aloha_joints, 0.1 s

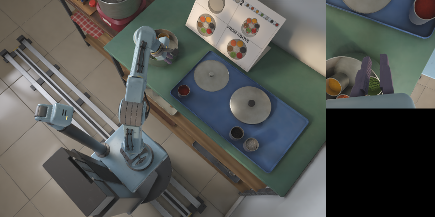R joints 9 10 46 90 -71 105 -114, 472 126 107, 27 -43 -86, -85 -53 -1, 17. Torso joints 186. Base. Camera 54 -316 1166, 20 27 -94, 69 -73 -6
[0.156, 0.171, 0.808, 1.573, -1.235, 1.833, -1.995, 0.24, 0.186, 0.000, 0.000, 0.000]

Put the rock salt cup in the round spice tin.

[0.281, 0.082, 0.756, 1.652, -1.121, 1.714, -2.049, 0.24, 0.186, 0.000, 0.000, 0.000]
